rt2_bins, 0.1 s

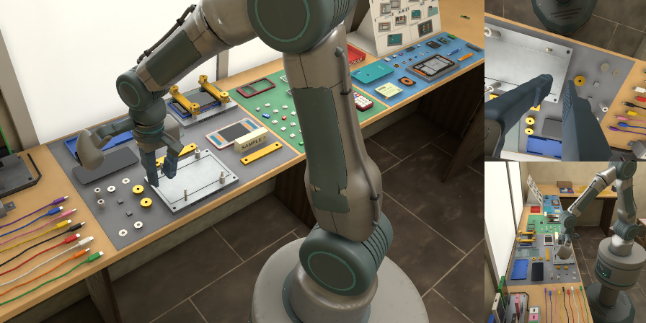R 469 -48 68, -1 -1 -100, 42 91 -1, 23. Base. Camera 22 474 760, 30 -67 -68, -88 -47 6

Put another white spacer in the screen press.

0 141 142 128 128 128 125 189 128 128 128
